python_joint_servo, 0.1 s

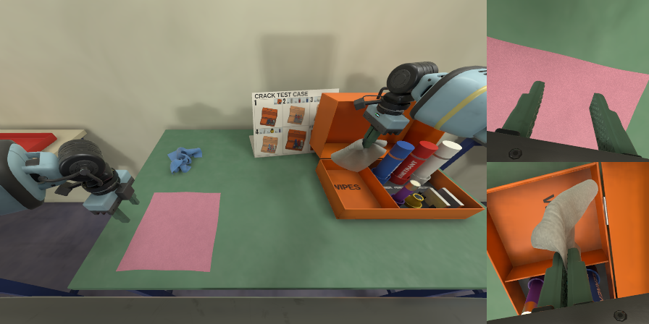R joints 110 47 -85 62 89 -96 -75, 591 -419 210, 1 0 -100, 100 1 1, 3. L joints 112 70 -105 119 -94 80 -41, 399 344 104, 0 0 -100, 100 -1 0, 49. Torso joints 475. Base. Head 0 44. Camera 148 0 549, 72 0 -70, 0 -100 0
right.servo_j([1.922, 0.814, -1.488, 1.088, 1.547, -1.681, -1.305])
right.gripper.move(0.003)
left.servo_j([1.948, 1.213, -1.834, 2.075, -1.643, 1.394, -0.711])
left.gripper.move(0.049)
torso.move(0.475)
base.move(0.000, 0.000, 0.000)
head.move(0.001, 0.769)

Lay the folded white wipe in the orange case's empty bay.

right.servo_j([1.886, 0.794, -1.505, 1.033, 1.537, -1.626, -1.341])
right.gripper.move(0.001)
left.servo_j([1.949, 1.214, -1.833, 2.076, -1.643, 1.395, -0.711])
head.move(0.001, 0.770)
